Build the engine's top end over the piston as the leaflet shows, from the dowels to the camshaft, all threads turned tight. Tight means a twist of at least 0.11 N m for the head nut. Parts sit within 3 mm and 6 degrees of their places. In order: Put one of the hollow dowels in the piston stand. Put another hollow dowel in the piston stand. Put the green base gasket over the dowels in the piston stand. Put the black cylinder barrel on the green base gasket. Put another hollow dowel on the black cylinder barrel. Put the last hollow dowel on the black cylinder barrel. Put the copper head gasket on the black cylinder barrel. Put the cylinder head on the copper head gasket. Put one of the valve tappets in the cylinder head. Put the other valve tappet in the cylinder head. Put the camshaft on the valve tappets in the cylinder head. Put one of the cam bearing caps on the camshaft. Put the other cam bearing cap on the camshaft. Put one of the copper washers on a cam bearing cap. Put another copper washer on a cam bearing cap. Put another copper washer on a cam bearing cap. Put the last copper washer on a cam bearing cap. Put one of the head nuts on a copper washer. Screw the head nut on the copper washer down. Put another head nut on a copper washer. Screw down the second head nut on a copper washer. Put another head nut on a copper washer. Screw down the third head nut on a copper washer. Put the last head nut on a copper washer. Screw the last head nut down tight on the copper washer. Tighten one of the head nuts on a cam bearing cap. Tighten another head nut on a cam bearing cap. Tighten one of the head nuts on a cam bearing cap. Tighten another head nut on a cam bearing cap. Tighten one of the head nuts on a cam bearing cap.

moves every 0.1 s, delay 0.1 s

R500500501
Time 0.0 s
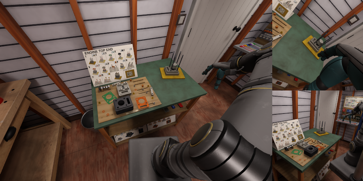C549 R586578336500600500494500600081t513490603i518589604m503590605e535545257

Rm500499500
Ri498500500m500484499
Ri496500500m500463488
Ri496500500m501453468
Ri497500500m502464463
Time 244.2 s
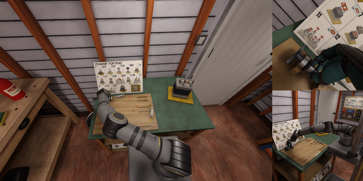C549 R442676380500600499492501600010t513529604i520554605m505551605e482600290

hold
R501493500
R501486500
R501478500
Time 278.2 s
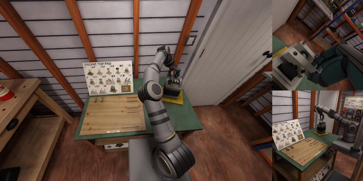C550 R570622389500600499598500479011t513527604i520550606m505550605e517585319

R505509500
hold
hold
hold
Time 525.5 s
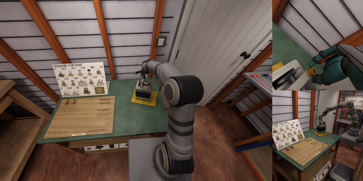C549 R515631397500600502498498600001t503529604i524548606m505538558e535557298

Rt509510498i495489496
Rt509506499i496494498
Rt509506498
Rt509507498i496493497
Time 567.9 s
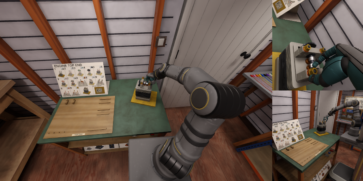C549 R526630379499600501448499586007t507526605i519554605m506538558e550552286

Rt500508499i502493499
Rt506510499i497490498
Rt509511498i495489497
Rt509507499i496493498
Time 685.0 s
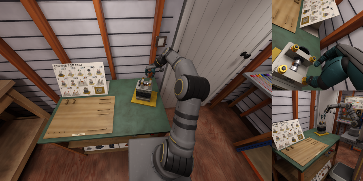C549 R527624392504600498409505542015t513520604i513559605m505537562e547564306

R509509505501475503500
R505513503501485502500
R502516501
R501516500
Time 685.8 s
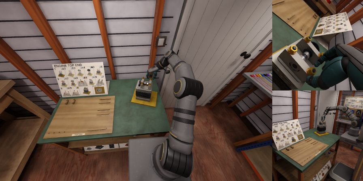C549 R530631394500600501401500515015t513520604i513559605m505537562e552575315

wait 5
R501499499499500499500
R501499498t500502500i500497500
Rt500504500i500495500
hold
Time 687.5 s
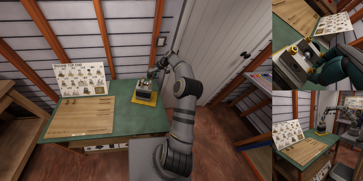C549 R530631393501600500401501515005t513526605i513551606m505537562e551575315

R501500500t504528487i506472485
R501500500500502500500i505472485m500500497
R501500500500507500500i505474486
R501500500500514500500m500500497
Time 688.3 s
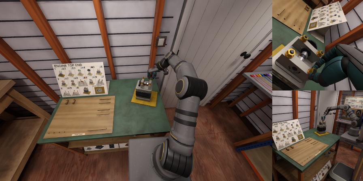C549 R530631393500600500406501534001t512528604i514547605m506537557e551569311

R502500500500520500500
R502500500500521500500m500500498
R502500500500521500500
R502500500500521500500
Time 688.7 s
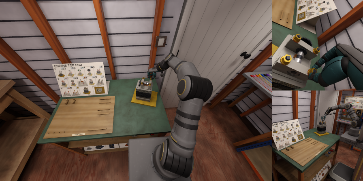C549 R530631393500600500417500556001t511528604i514547605m506537555e550564306

R502500500500520500500
R502500500500521500500
R502500500500521500500t507528486m500501499
R502500500500520500500
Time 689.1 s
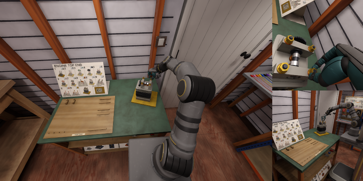C549 R531628391500600500433500574001t511528604i514547605m506537554e549557300

R502500500500513500500
hold
hold
hold
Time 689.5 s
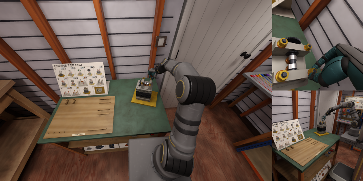C549 R531628391499600500447500585002t512528604i514547605m506538553e546555297

hold
R501500500
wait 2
R501500500499508499500
R501500500499515500500
R501500500500521500500
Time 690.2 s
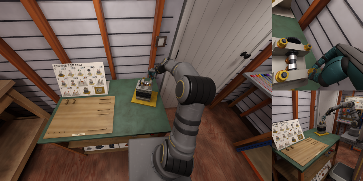C549 R530631393500600500450500586002t512528604i514547605m506538553e544558299

R501500500500522500500
R501500499500522499500t508528486i505474485
R501500499500522500500
R501500499500522500500
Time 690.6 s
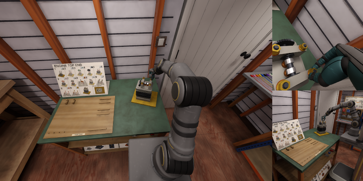C549 R530631393500600499473500596002t511528604i514547605m506538553e539556296

R501500499500522500500
R501500500499522500500
R501500499499523500500
R501500499499523500500
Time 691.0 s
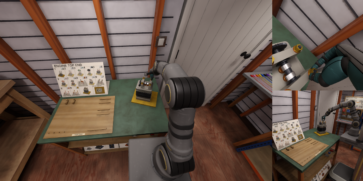C549 R530631393499600500499500600002t510529604i514547605m506538553e533555294

R501500499500523500500t511528486i505474486
R501500499500522500500
R501500499500521500500
R501500499500515499500
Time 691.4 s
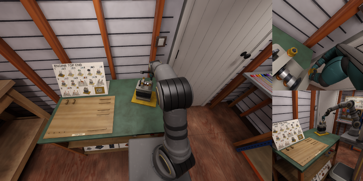C549 R530631393499600500526500597002t510529604i514548605m506538553e526556294

hold
R502500496499503500500t496512494i505474485
Rt494506497
Rt494506497
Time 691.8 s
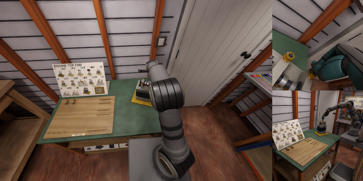C549 R534632394500600500539500592000t522548596i514543604m506538553e525558295

Rt494507496i505475485
Rt494508496
R501499498500500500500
hold
Rt495508495i505476486
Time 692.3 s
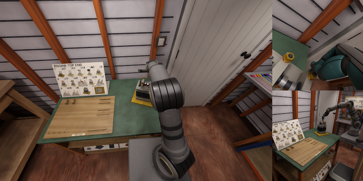C549 R531631394499600500539500592000t523547597i514541604m506538553e522557294

R500499498t495508494
hold
Rt495507495i504478488
Rt494501499i502485494m500501498
Rt493494502i500493498
Rt492488504i498501500
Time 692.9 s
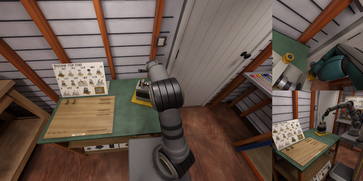C549 R531631394499600501539500592000t523545597i515541604m506538552e522557294

Rt493488503i499502500m500499501
Ri498501500m500498503
Rt495495501i499498499m500498504
Rt497509497i502486494m500499504
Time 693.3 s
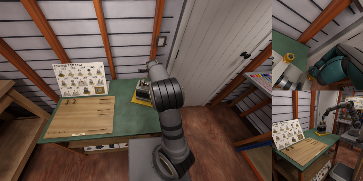C549 R530631394499600501539500592000t519535600i514544605m506538552e522557295

Rt499517493i504478488
Rt498512496i500485492m500500502
Rt496499501i496499498m500500504
Rt495486504i497514502m500500505
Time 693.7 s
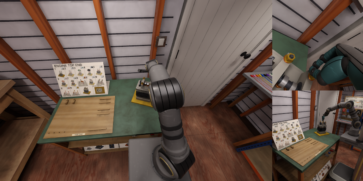C549 R531628392499600501538500592000t519537600i517540604m506537556e524554292

Rt495483504i497518502m500500505
Rt494482504i497517501
Rt493484503i498508500
hold
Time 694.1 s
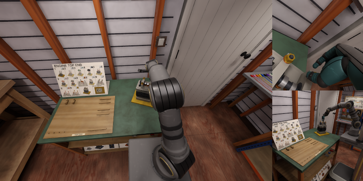C549 R532628391499600500539500592011t515523604i514556606m506537562e524554292

Rt499500500
Rt501503500
hold
Rt501502500
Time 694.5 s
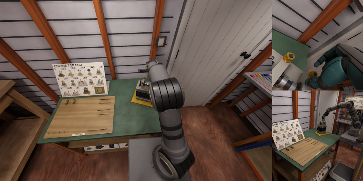C549 R530631394499600500539500592018t511518605i512559606m506537562e522557295

hold
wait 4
R502500497500494500500
R503501495500487500500
R504502495500478500500
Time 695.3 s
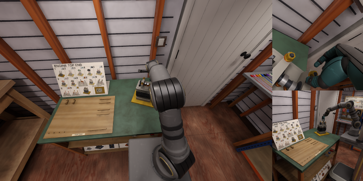C549 R531631393500600500536500593016t512519605i512559606m506537562e522557295

R502501497500471500500
R502501499500468500500
R501500501500469500500
R501500501500474500500
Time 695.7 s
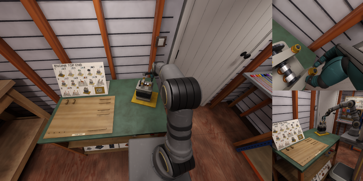C549 R531632392500600500503500600015t513520605i512559606m506537562e531555294

R500500501500480500500t499500499
hold
R501500501500495500500
hold
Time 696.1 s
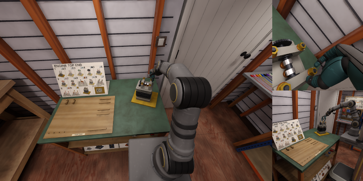C549 R531632392500600500481500598015t513520604i512559606m506537562e537555295

hold
Rt500500501
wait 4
R500500499
Rt500504500i500495500
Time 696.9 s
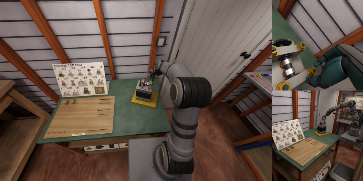C549 R531632392500600500481500598015t513520605i512559606m506537562e538555295

Rt500506500i500493500
Rt500506500i500493500
R500500500t501507499i501492499
Rt501507499i501493499
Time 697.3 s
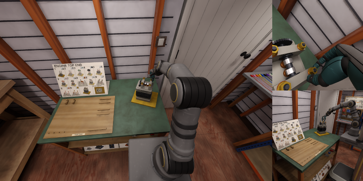C549 R531632392500600500481500598008t512524605i513552606m506537562e538555295

Rt501503499i500497499
Rt502514496i502486495m500500499
Rt504524490i505476489m500500497
R500500500500501501500t506531485i507469483
R499500499500506501500t506529486m500500497
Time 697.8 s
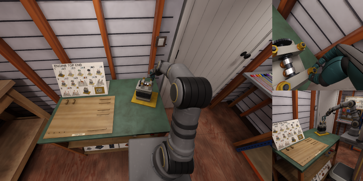C549 R531632392500600500481500598003t510528604i513550606m506537561e538555295

R499500499500512500500t505528487m500500497
R499500499500517500500
R499500499499519500500m500500497
R499500499499519500500
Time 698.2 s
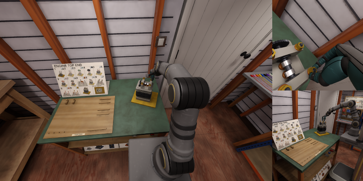C549 R531632392500600500492500600001t510529604i513550606m506537557e535554294

R499500499499519500500
R499501499500519500500m500500498
R500501499500519500500
R500500499500520500500
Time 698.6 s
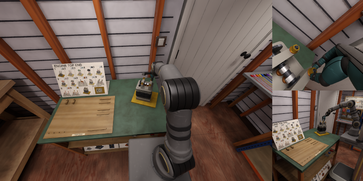C549 R531632392500600500515500599000t508530603i513548605m506537555e529555293

R500500498499519500500t510527487i506473485m500501498
R500500498499513500500
R501500498
Rt513527487
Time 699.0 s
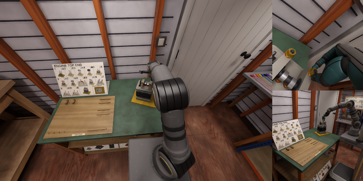C549 R531632392499600500536500593000t505531603i514548605m506538553e524556293

R501500498500501500500
hold
hold
hold
Rt514527487
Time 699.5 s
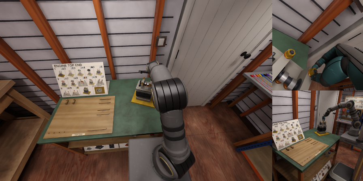C549 R531632392499600501537500593000t506531603i514548605m506538552e523556293

hold
hold
R501499499500500500500t515527486
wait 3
Ri505477487
hold
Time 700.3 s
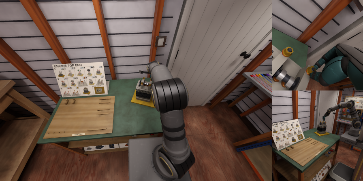C549 R532632392500600501537499593000t510531603i514546604m506538552e523556293

Rt509521490i504481490
Rt503508497i501492497
Rt500499500i500501500
R496500502t500499500i500501500
Rt501499500i500502500
Rt501499500i500501500
Rt502496500i500503500m500500501
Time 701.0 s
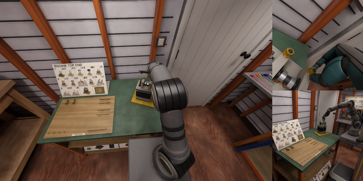C549 R531632392500600501537499593003t509528603i513550605m506538552e523556294

Rt504492501i500508500m500499504
Rt505491501i500509500m500499503
Rt503494501i500506500m499499506
Rt501498500m499500505
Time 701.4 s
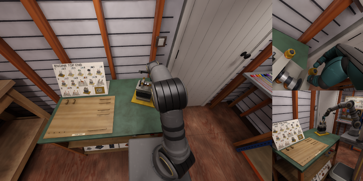C549 R531632392500600501537499593013t512521604i513557605m506537555e523556294

Rm500500505
Rm500500502
Rm500500502
hold
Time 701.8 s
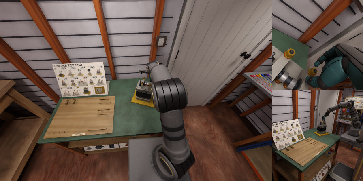C549 R531632392500600501537500593016t513520604i513559605m505537561e523556294

hold
Rm500500501
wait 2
R500500500499495499500
R500500499498488499500
R500500499498479499500
R501500499499472500500
